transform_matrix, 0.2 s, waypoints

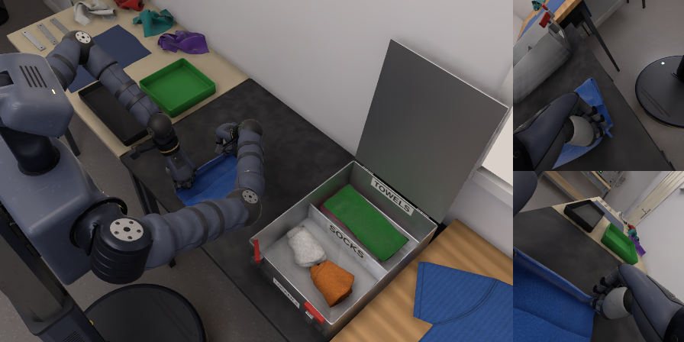R 577 98 843, 1 10 -99, 6 99 10, 0, tips 15 38 124, 23 51 126, 4 50 125, -13 47 122, -28 49 109. L 378 91 842, 0 21 -98, 0 98 21, 0, tips 12 -40 124, 23 -50 125, 2 -53 125, -13 -48 122, -28 -49 110. Base. Camera -37 -738 2062, 41 45 -79, 73 -68 -1
right matrix: -0.998 0.058 0.012 0.577 0.059 0.993 0.100 0.098 -0.006 0.100 -0.995 0.843; gripper: 0.000; thumb: 0.015 0.038 0.124; index: 0.023 0.051 0.126; middle: 0.004 0.050 0.125; ring: -0.013 0.047 0.122; little: -0.028 0.049 0.109
left matrix: -1.000 0.001 0.000 0.378 0.001 0.977 0.211 0.091 0.000 0.211 -0.977 0.842; gripper: 0.000; thumb: 0.012 -0.040 0.124; index: 0.023 -0.050 0.125; middle: 0.002 -0.053 0.125; ring: -0.013 -0.048 0.122; little: -0.028 -0.049 0.110
base: 0.000 0.000 0.000

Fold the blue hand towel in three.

right matrix: -0.998 0.058 0.010 0.576 0.059 0.987 0.152 0.077 -0.001 0.153 -0.988 0.853; thumb: 0.019 0.070 0.109; index: 0.019 0.033 0.117; middle: 0.005 0.043 0.121; little: -0.028 0.050 0.109
left matrix: -1.000 0.000 0.006 0.377 0.002 0.950 0.312 0.070 -0.006 0.312 -0.950 0.852; thumb: 0.019 -0.073 0.108; index: 0.019 -0.035 0.118; middle: 0.004 -0.044 0.121
